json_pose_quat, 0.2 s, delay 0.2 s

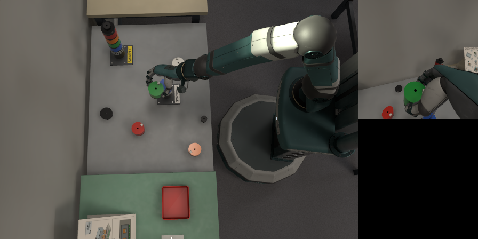R 610 36 315, 31 44 -84, 82 -58 0, 50, tips 15 13 124, 21 78 126, 4 78 126. Base. Camera 482 402 1478, 3 -22 -98, -99 -11 0
{"arm": {"position": [0.610, 0.036, 0.315], "rotation": [0.127, -0.852, -0.442, -0.249], "gripper": 0.050, "thumb": [0.015, 0.013, 0.124], "index": [0.021, 0.078, 0.126], "middle": [0.004, 0.078, 0.126]}, "base": [0.000, 0.000, 0.000]}

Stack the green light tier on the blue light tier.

{"arm": {"position": [0.593, -0.036, 0.328], "rotation": [0.109, -0.881, -0.384, -0.254], "gripper": 0.035, "thumb": [0.016, 0.026, 0.123], "index": [0.021, 0.069, 0.125], "middle": [0.004, 0.073, 0.125]}}
